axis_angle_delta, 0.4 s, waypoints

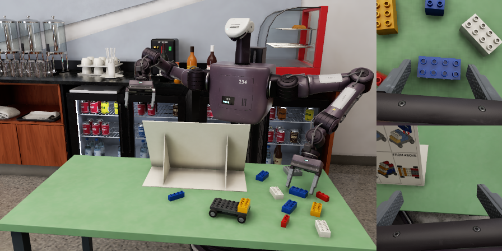R 345 -394 268, 60 28 -75, 46 -89 4, 110. L 368 351 27, 56 -12 -82, -22 -98 0, 83. Base. Camera 1603 459 633, -86 -41 -29, -43 90 1

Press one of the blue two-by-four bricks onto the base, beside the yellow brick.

right position: 0.0 0.0 0.0
left position: 0.4 -0.1 -0.8; rotation: 0.51 -0.46 0.73 0.1
base: 0.0 0.0 0.0
